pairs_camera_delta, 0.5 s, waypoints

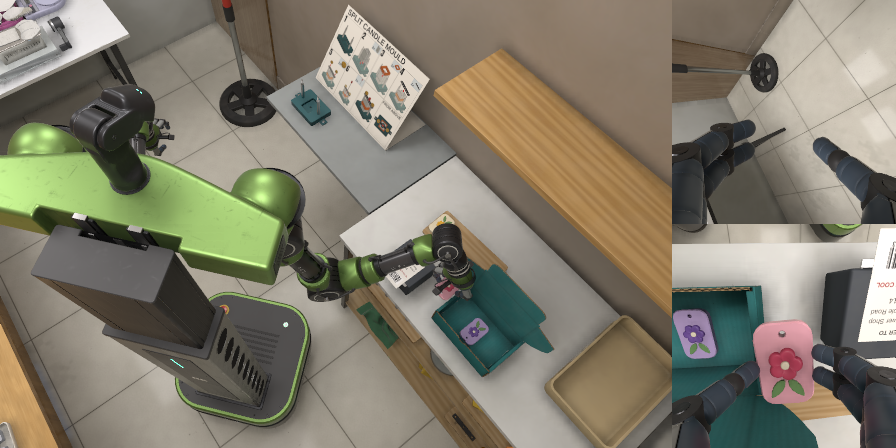R 326 175 1420, 2 35 94, -65 -70 28, 47, tips 0 -31 145, 12 33 147, -12 33 147. L -618 -312 1786, 6 -18 98, -10 98 19, 53, tips 0 36 145, 12 -34 147, -12 -34 147. Base. Camera 2271, 1 -44 -90

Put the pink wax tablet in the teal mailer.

R: position x=+79 y=+103 z=-43 rotation rx=+0.7 ry=+7.0 rz=+1.4 grip=-15 thumb thumb_x=+0 thumb_y=+13 thumb_z=-3 index index_x=+0 index_y=-11 index_z=-2 middle middle_x=+0 middle_y=-11 middle_z=-2 | L: position x=+0 y=+0 z=+0 rotation rx=-0.1 ry=+0.0 rz=+0.0 grip=+1 thumb thumb_x=+0 thumb_y=+0 thumb_z=+0 index index_x=+0 index_y=+0 index_z=+0 middle middle_x=+0 middle_y=+0 middle_z=+0 | base forward=+0 left=+0 turn_left=+0.0
